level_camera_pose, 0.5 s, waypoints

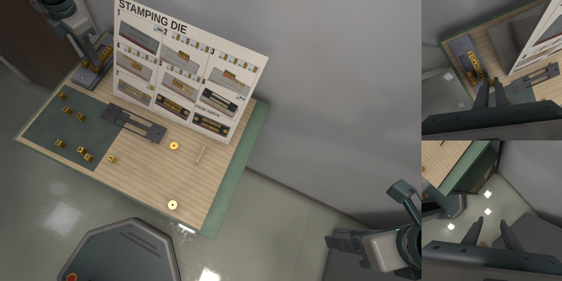R 344 512 -32, -1 100 1, 98 0 18, 50. L -298 611 470, 8 99 -7, 77 -11 -63, 15. Base. Camera 717, 10 94 34, 99 -10 0
R586628242499600501598500518050 L425653368508599493577489437015 B500500500

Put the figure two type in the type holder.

L418657389511599495590488459000
